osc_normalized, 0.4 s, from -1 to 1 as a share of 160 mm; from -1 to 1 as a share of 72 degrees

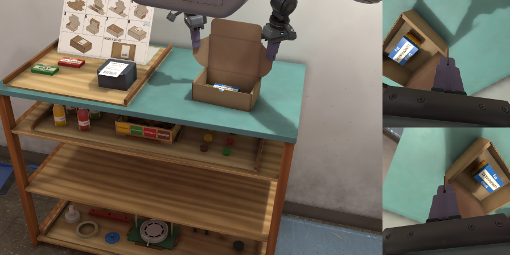R 480 -112 181, 8 11 -99, -83 55 0, 2. L 465 175 181, 9 -11 -99, 77 64 0, 2. Base. Camera -1023 -435 860, 77 32 -55, 40 -92 2

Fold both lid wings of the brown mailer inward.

[-0.128, 0.157, -0.006, 0.007, -0.012, -0.491, 1.00, -0.110, -0.166, -0.007, 0.000, -0.013, 0.489, 1.00, 0.000, 0.000, 0.000]
